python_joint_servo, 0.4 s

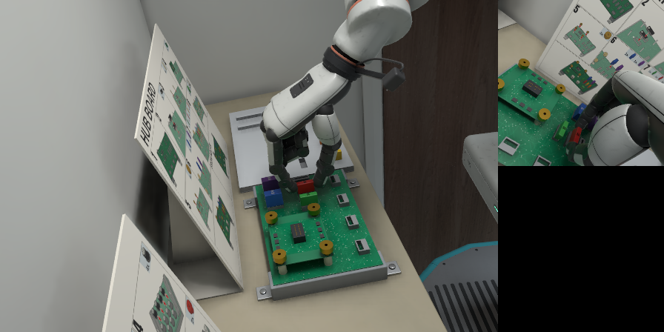R joints -17 -11 129 -20 28 13, 533 144 55, 2 1 -100, 99 13 2, 12, tips 22 42 176, 22 88 178, 10 64 89, -14 60 80, -31 59 73. Torso joints 393. Camera 528 809 561, 11 -82 -57, -99 -2 -17
arm.servo_j([-0.292, -0.184, 2.250, -0.350, 0.490, 0.219])
arm.gripper.move(0.012)
arm.move_thumb(0.022, 0.042, 0.176)
arm.move_index(0.022, 0.088, 0.178)
arm.move_middle(0.010, 0.064, 0.089)
arm.move_ring(-0.014, 0.060, 0.080)
arm.move_little(-0.031, 0.059, 0.073)
torso.move(0.393)

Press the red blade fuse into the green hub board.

arm.servo_j([-0.305, -0.174, 2.264, -0.407, 0.468, 0.296])
arm.gripper.move(0.000)
arm.move_thumb(0.025, 0.071, 0.166)
arm.move_index(0.027, 0.060, 0.168)
arm.move_middle(0.009, 0.064, 0.091)
arm.move_ring(-0.014, 0.061, 0.080)
arm.move_little(-0.030, 0.059, 0.073)
